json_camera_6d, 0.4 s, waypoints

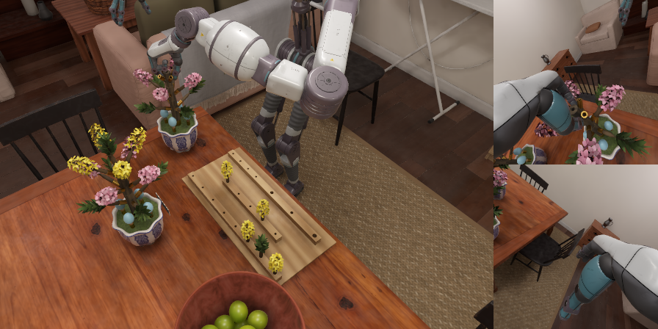R -488 -641 1550, 1 65 76, -75 51 -42, 119, tips 21 -14 152, 30 130 154, 6 130 155. L -280 -318 1269, -3 61 79, 99 10 -4, 15, tips 21 -34 153, 23 -84 155, 9 -55 85. Base. Camera 1866, -1 -65 -76
{"right": {"position": [-0.488, -0.641, 1.550], "rotation": [0.660, 0.566, -0.495, -0.751, 0.507, -0.423], "gripper": 0.119, "thumb": [0.021, -0.014, 0.152], "index": [0.030, 0.130, 0.154], "middle": [0.006, 0.130, 0.155]}, "left": {"position": [-0.280, -0.318, 1.269], "rotation": [0.107, -0.782, 0.614, 0.994, 0.103, -0.042], "gripper": 0.015, "thumb": [0.021, -0.034, 0.153], "index": [0.023, -0.084, 0.155], "middle": [0.009, -0.055, 0.085]}, "base": [0.000, 0.000, 0.000]}

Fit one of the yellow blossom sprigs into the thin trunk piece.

{"right": {"position": [-0.488, -0.641, 1.550], "rotation": [0.660, 0.565, -0.495, -0.751, 0.505, -0.425], "gripper": 0.119, "thumb": [0.021, -0.014, 0.152], "index": [0.030, 0.130, 0.154], "middle": [0.006, 0.130, 0.155]}, "left": {"position": [-0.281, -0.324, 1.262], "rotation": [0.098, -0.777, 0.621, 0.995, 0.097, -0.036], "gripper": 0.020, "thumb": [0.021, -0.028, 0.153], "index": [0.022, -0.088, 0.155], "middle": [0.009, -0.054, 0.090]}, "base": [0.000, 0.000, 0.000]}
